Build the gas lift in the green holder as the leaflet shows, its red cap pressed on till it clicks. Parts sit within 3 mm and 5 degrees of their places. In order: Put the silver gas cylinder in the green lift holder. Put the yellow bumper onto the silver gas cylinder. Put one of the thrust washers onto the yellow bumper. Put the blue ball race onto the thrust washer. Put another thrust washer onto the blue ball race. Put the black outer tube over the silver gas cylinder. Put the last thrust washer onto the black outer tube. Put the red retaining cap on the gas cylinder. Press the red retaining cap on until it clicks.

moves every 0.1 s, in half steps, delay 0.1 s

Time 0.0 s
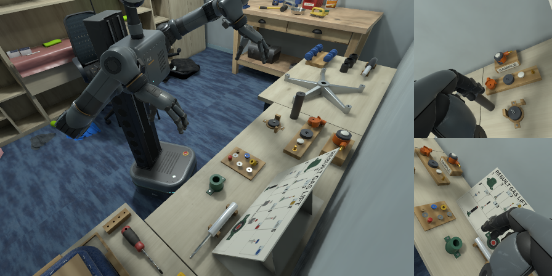C543 R461607388500600500595500470096t517487622i529606624m506607625r482607621e371619403 L543599480500600500405500530096t517513622i529394623m506393625r482393621e505571573

hold
R500494500 L500494500
R500480500e500482500 L500480500e500482500
R499464502e500464500 L500464500e500464500
R499454502e500454500 L499454502e500454500
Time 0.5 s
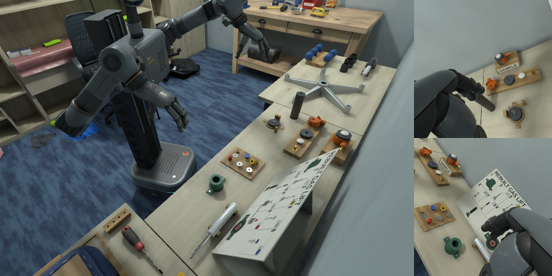C543 R461603388500600500595501470096t517487622i529606624m506607625r482607621e372614403 L543595480500600500405500530096t517513622i529394623m506393625r482393621e505567573

R499454502e500456500 L499454502e500456500
R500458500e500458500 L500458500e500458500
R500474500e497470501 L500474500e501470503
hold
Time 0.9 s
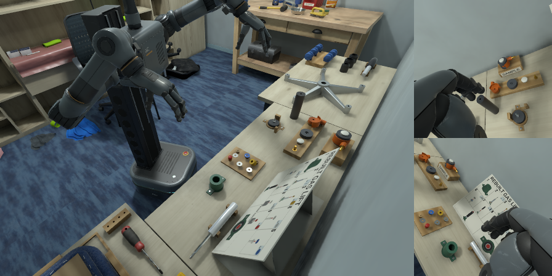C543 R461595388500600500595501470096t517487622i529606624m506607625r482607621e372606403 L543586480500600500405500530096t517513622i529394623m506393625r482393621e505559573

hold
hold
hold
hold
hold
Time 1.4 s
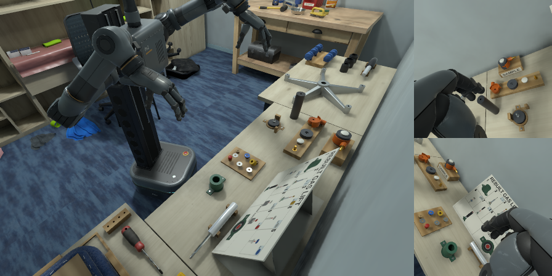C543 R461595388500600500595501470096t517487622i529606624m506607625r482607621e371606403 L543586480500600500405500530096t517513622i529394623m506393625r482393621e505559573

L497500497497500503500
L491504490491498507500
L483506483485496512500e502506505
L474506478479494518500e502506507
L465506473472492526500e504510508
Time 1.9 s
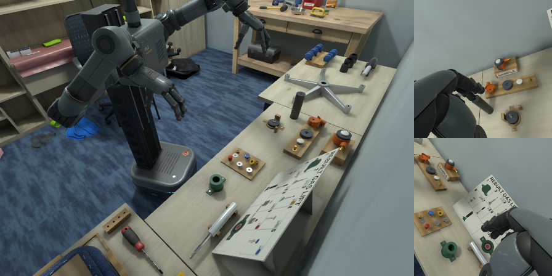C543 R461595388500600500595501470096t517487622i529606623m506607625r482607621e371606403 L540587477494599492404496528096t517513622i529394623m506393625r482393621e505560574

L459504466467490533500e505516510
L454498462463486540500e507518511
L446490460457482549500e507524515
L444480459454478558500e507526515
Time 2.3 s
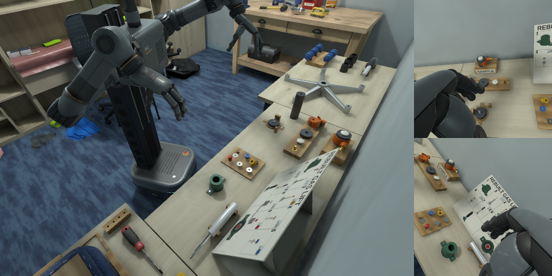C543 R461595388500600500595501470096t517487622i529606624m506607625r482607621e371606403 L530587468470589465405477522096t517513622i529394623m506393625r482393621e507564576

L444468459453474568500e507528517
L449454463451468578500e506528519
L458440470453464590500e506532519
L469428479456462601500e506534519
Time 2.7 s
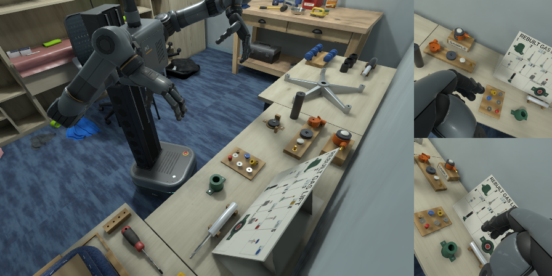C543 R461595388500600500595501470096t517487622i529606624m506607625r482607621e371606403 L517578458445546430424438518096t517513622i529394623m506393625r482393621e508570580

L486420486457462610500e505536523
L508416496462460618500e503540527
R500500500 L529418508467462628500e502540524
L553424519470464638500e500542530
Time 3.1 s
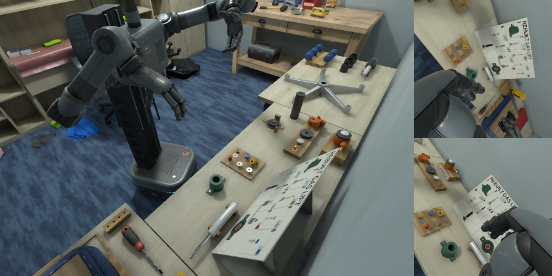C543 R461595388500600500595501470096t517487622i529606624m506607625r482607621e371606403 L516558455460478411488405528096t517513622i529394623m506393625r482393621e509577585

L575438529474468646500e499542527
L590454540476472651500e496542528
L603472551476474653500e493540538
L609484568471472647500e490538547
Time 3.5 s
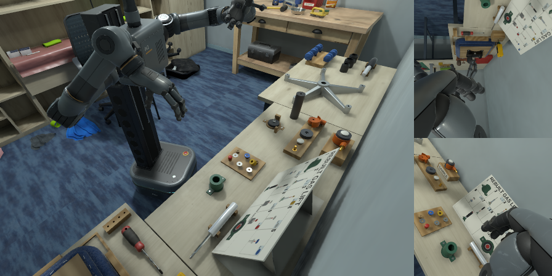C543 R461595388500600500595501470096t517487622i529606623m506607625r482607621e371606403 L534545462527454416569448551096t517513622i529394623m506393625r482393621e508585592

L605494588470468634500e484534558
L587500601473464613500e474522567
L565514604479462596500
L544532598486464588500
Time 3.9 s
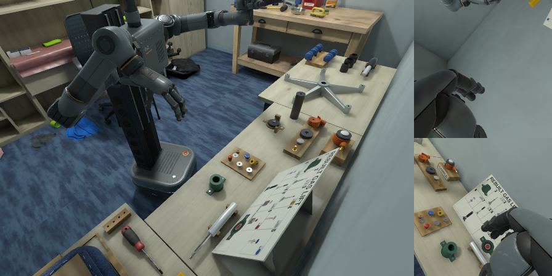C543 R461595388500600500595501470096t517487622i529606624m506607625r482607621e371606403 L557545482576490436563531571096t517513622i529394623m506393625r482393621e503590606

L530552589489464585500e464504559
L518570581493466587500e467502552
L504590573494468589500e468498548
L487598567497468586500e466494543
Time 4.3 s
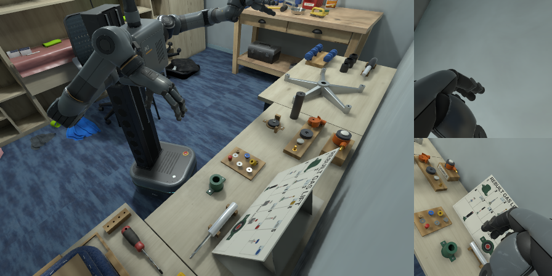C543 R461595388500600501595501470096t517487622i529606624m506607625r482607621e371606403 L563560501580540456511563577096t517513622i529394623m506393625r482393621e495590618

L471602564500466583500e470494538
L460602560505468576500e468490535
L450598557508468568500e471490528
L445592555511470563500e474490527
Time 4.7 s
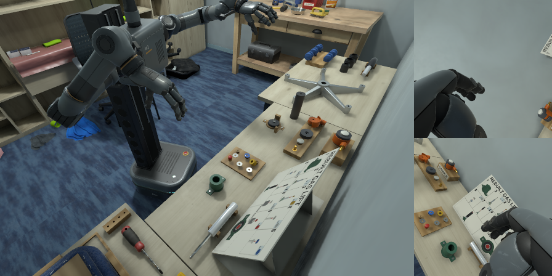C543 R461595388500600500595501470096t517487622i529606624m506607625r482607621e371606403 L555583516552581473456552573096t517513622i529394623m506393625r482393621e488588626

L441582551512472555500e476488521
L441572547515474548500
L445560542515478541500
L449548537514480533500e487492508
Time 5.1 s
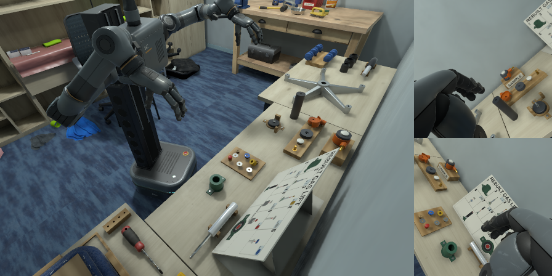C543 R461595388500600500595501470096t517487622i529606624m506607625r482607621e371605404 L542601527520597489426522563096t517513622i529394623m506393625r482393621e482585630

L457538531512484526500
L465530526512488521500
L477518517508492513500
L486510510506496508500
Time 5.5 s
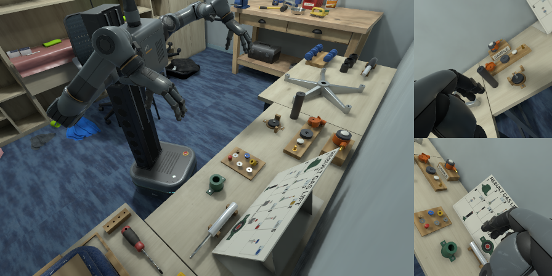C543 R461595388500600500595501470096t517487622i529606624m506607625r482607621e371605403 L532609534502600498417503555096t517513622i529394623m506393625r482393621e480584632

L494504504503498503500
hold
hold
R510506508503492497500
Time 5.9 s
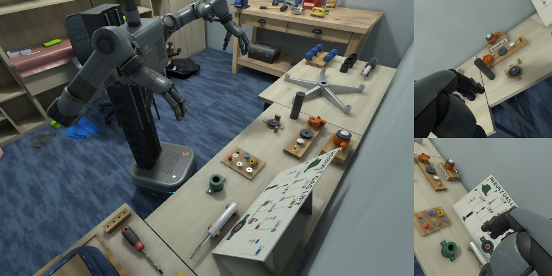C543 R461595388500600500595501470096t517487622i529606623m506607625r482607621e371605404 L531610535500600500416500554096t517513622i529394623m506393625r482393621e480584632

R520514516505484493500
R529522521507478492500
R536526525508472490500
R539530527508470488500
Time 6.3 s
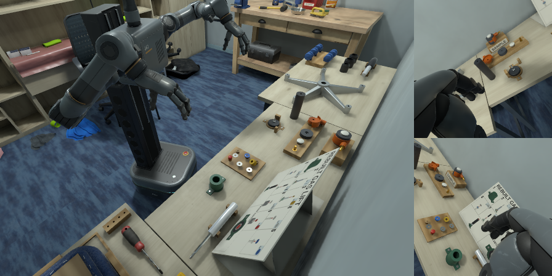C543 R466598392504600505598497483096t517487622i529606623m506607625r482607621e373609404 L531610535500600500416500554096t517513622i529394623m506393625r482393621e480584632

R539530529508470488500
R537530528510470489500
R537530528511470487500
R539528527509470486500
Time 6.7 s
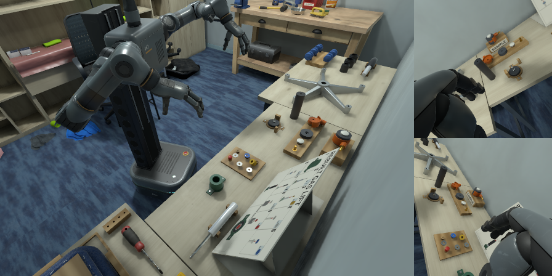C543 R475605398510599514599489505096t517487622i529606623m506607625r482607621e376613404 L531610535500600500416500554096t517513622i529394623m506393625r482393621e480584632

R539530527508470488500
R539530527510470489500
R539530529510470489500
R539530529508470488500
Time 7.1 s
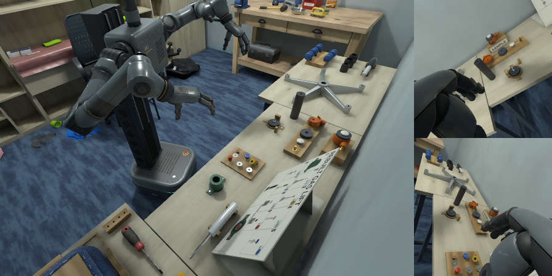C543 R484611405515596524594479527096t517487622i529606623m506607625r482607621e382617403 L531610535500600500416500554096t517513622i529394623m506393625r482393621e480584632

R539530527509470486500
R537528526508470488500
R536526525508472490500
R529522521507478492500
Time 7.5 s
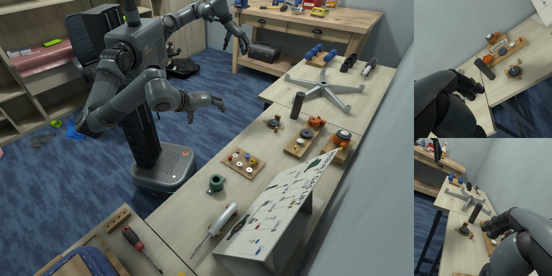C543 R492617411516593534583468546096t517487622i529606623m506607625r482607621e391621403 L531610535500600500416500554096t517513622i529394623m506393625r482393621e480584632

R521516514506484494500
R510508508
R503502503501498498500
hold
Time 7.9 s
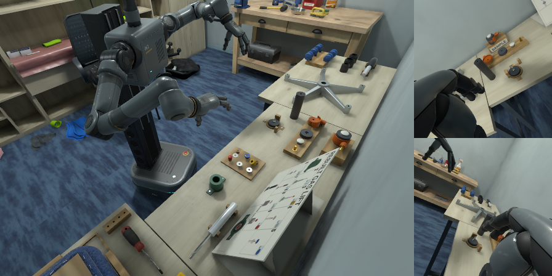C543 R496620414516591539577464553096t517487622i529606623m506607625r482607621e395623404 L531610535500600500416500554096t517513622i529394623m506393625r482393621e480584632

hold
hold
B500500496
B501500490
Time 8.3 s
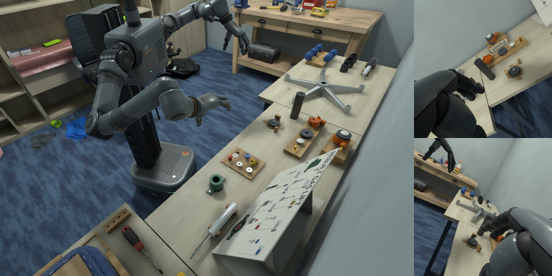C543 R496620414517591539577463553096t517487622i529606623m506607625r482607621e394623404 L531610535500600500416500554096t517513622i529394623m506393625r482393621e480584632

B501500481
B501500473
R497500497 L499500497 B501500466
L499500497 B502500460
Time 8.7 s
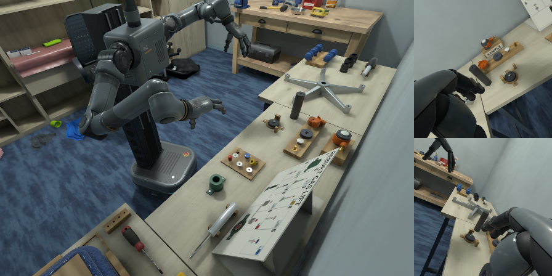C543 R488620407519591537580463547096t517487622i529606623m506607625r482607621e386623404 L532610525500600500420500560096t517513622i529394623m506393625r482393621e488584625

B503500455
L501500498 B503500449
R501500498 B503500443
B503500437
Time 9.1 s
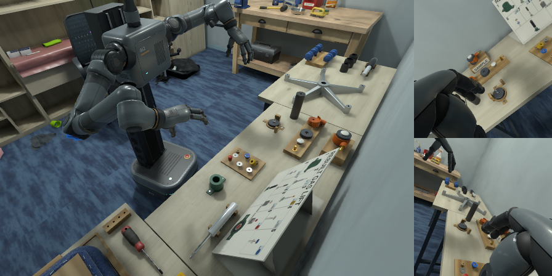C543 R469620394525591534587464534096t517487622i529606623m506607625r482607621e368623407 L531610504500600500430500572096t517513622i529394623m506393625r482393621e503584610

L498498499 B503500433
R498500499500502500500 B504500429
B504500425
B504500421
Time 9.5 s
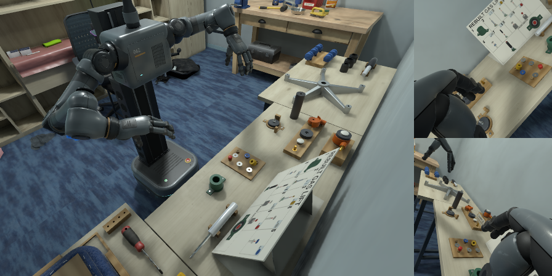C543 R441620382532591528592464514096t517487622i529606623m506607625r482607621e345623416 L524610476500600500447500585096t517513622i529394623m506393625r482393621e520584585

R497500501 B504500419
B505500417
L498500499 B505500416
B504500415
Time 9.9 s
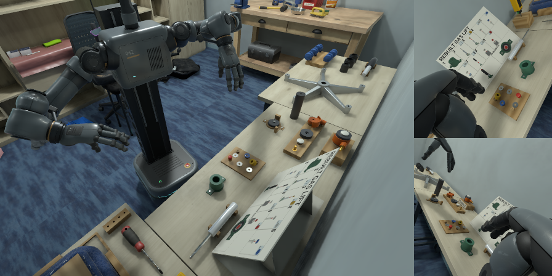C543 R405620376538591519593463491096t517487622i529606623m506607625r482607621e321623433 L510610446500600500470500595096t517513622i529394623m506393625r482393621e532584553

B504500415
B504500415
B505500417
B505500420
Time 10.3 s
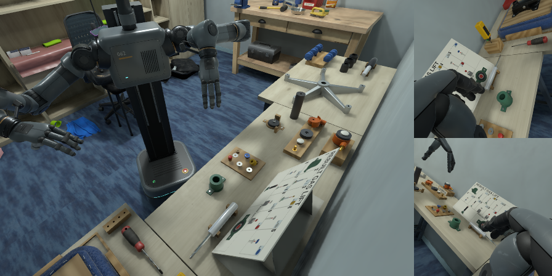C543 R368620378541591509587463468096t517487622i529606623m506607625r482607621e301623455 L487610420500600500495500600096t517513622i529394623m506393625r482393621e536584518

B504500423
B504500426
B504500430
B503500435
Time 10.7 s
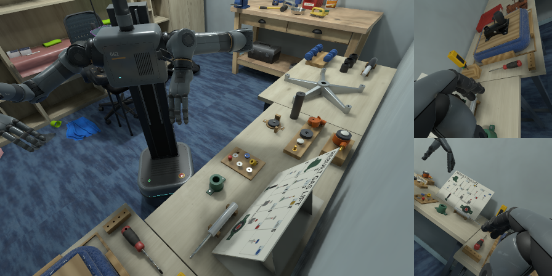C543 R338620388542591500578463449096t517487622i529606623m506607625r482607621e289623478 L463610403500600500517500599096t517513622i529394623m506393625r482393621e532584487

R501500498 L502500501 B503500440
B503500445
B503500452
B502500458
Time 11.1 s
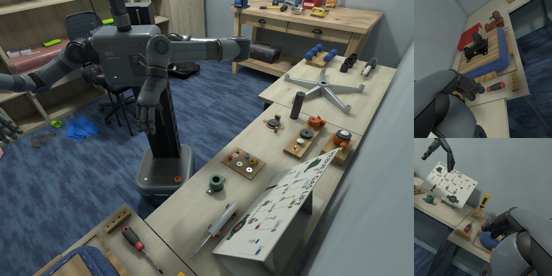C543 R316620400542591492568463437096t517487622i529606623m506607625r482607621e283623497 L442610394500600500533500594096t517513622i529394623m506393625r482393621e525584465

R502498501 B502500465
B502500472
R503500499 L502498501 B502500479
B501500487
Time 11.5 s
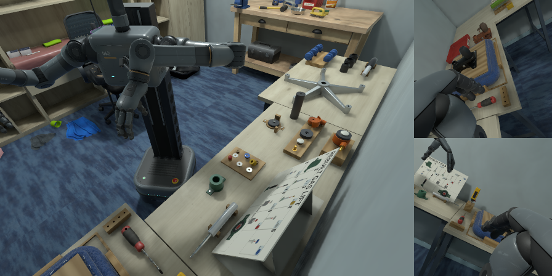C543 R306620408541591489562463431096t517487622i529606623m506607625r482607621e282623507 L430610390500600500542500591096t517513622i529394623m506393625r482393621e519584454

R503500499500498500500 L504500499 B500500494
B506500499
B520500500
B535500500
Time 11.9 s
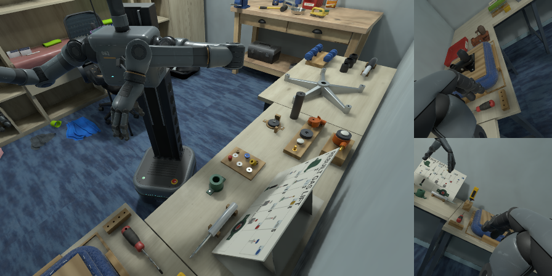C543 R305619407541591488562463431096t517487622i529606623m506607625r482607621e281623504 L429609388500600499543501590096t517513622i529394623m506393625r482393621e518584450

B545500499
B547500499
B541500499
B527500499
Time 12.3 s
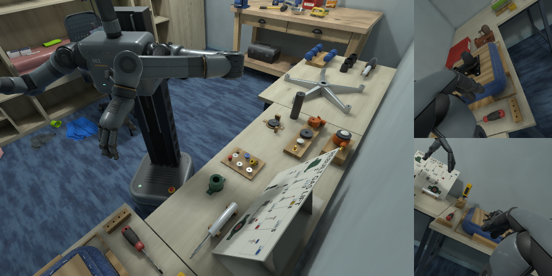C543 R301621385541591489562464431096t517487622i529606623m506607625r482607621e278623485 L425611366500600500543499590096t517513622i529394623m506393625r482393621e515584431

B510500500
B501500506
B499500516
B501500529
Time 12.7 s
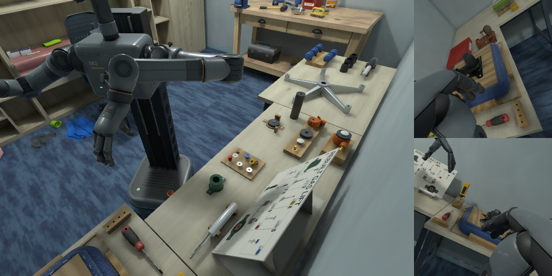C543 R302620383541591489563463432096t517487622i529606623m506607625r482607621e277623481 L427610366500600500541500591096t517513622i529394623m506393625r482393621e515584430

R503502492 L502504494 B503500540
R505502493 L504504495 B504500549
B505500555
B505500561
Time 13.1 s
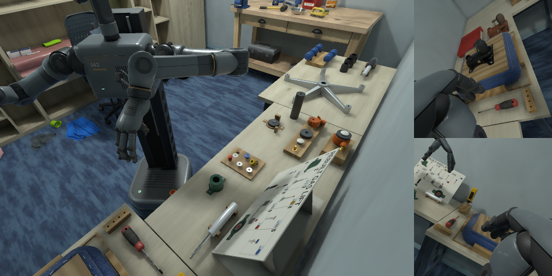C543 R319620368542591495572463441096t517487622i529606623m506607625r482607621e280623463 L444610368500600500528500596096t517513622i529394623m506393625r482393621e523584445

R502498501 L501498503 B505500566
B505500572
B506500576
B506500579
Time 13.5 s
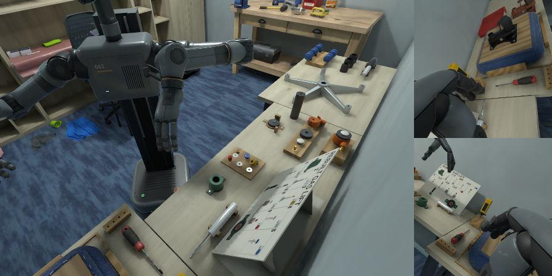C543 R347620351542591504583463458096t517487622i529606623m506607625r482607621e289623435 L470610378500600500508500600096t517513622i529394623m506393625r482393621e531583470

L501500503 B507500581
B507500581
B506500580
B506500576
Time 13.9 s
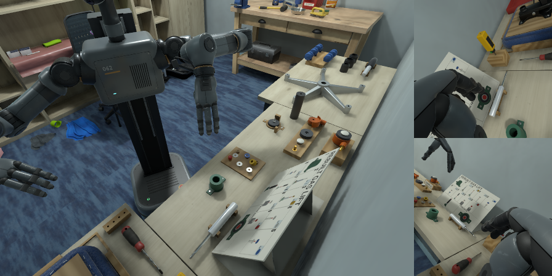C543 R383620339540591514591463479096t517487622i529606623m506607625r482607621e307623407 L496610396500600500483500599096t517513622i529394623m506393625r482393621e532583499

B506500572
B505500567
B505500562
B504500555
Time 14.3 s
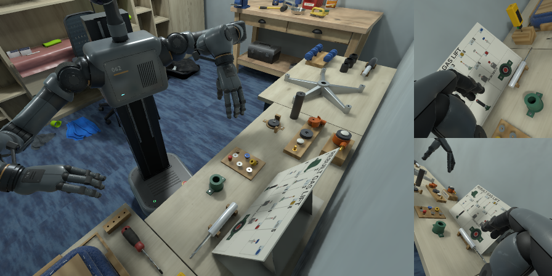C543 R415620337536591522593463498096t517487622i529606623m506607625r482607621e326623388 L514610415500600500463500593096t517513622i529394623m506393625r482393621e528583524

B504500546
R498500499 L498500499 B503500537
R496500499 L499500497 B502500526
B501500517
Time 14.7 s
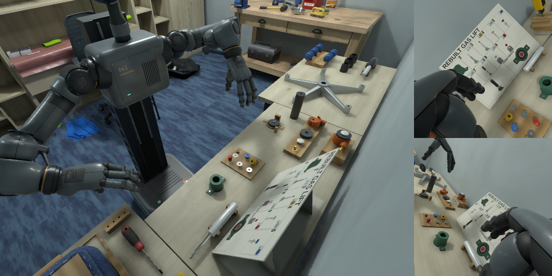C543 R433620338533591526593464509096t517487622i529606623m506607625r482607621e339623378 L522610428500600500453500588096t517513622i529394623m506393625r482393621e524583537

R496500501 L497498497
hold
hold
hold
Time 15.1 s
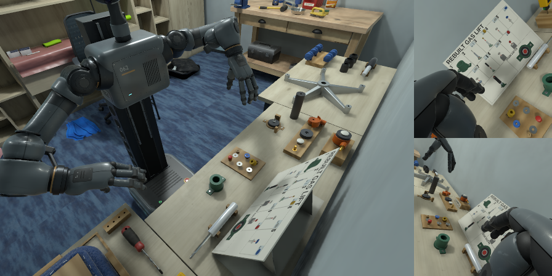C543 R434620339533591526593463510096t517487622i529606623m506607625r482607621e340623378 L523610428500600500451500587096t517513622i529394623m506393625r482393621e524584538

hold
hold
hold
Lr501506501
Lr503532498
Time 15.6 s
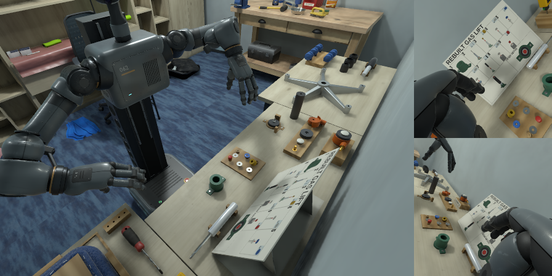C543 R434620339533591526593463510096t517487622i529606623m506607625r482607621e340623378 L523610428500600500452500588096t517513622i529394623m506393625r482395621e524584538

Lr505561475
Lr504554454
Lr502529451
Lr500507471
